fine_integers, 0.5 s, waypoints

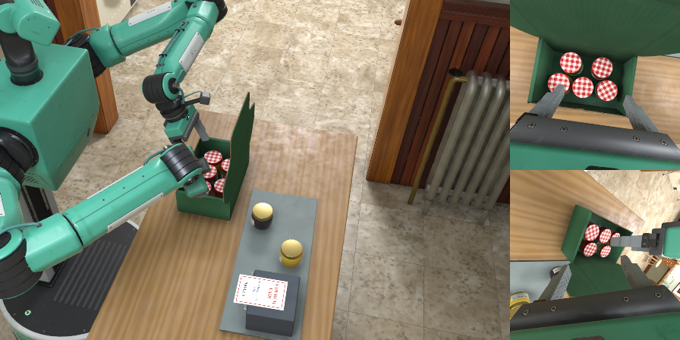R 536 -119 207, -5 62 -79, -56 64 54, 83. L 497 19 160, 42 0 -91, 0 -100 0, 98. Base. Camera 853 -996 1172, -14 69 -71, 97 22 3
53613,-11928,20710,-8520,27117,9615,8281,49653,1906,15983,30665,5,6802,9800,0,0,0

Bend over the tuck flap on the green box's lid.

57245,-13280,22513,-140,28561,14151,9446,49678,1815,15938,30687,11,6801,9800,1,-4,-5
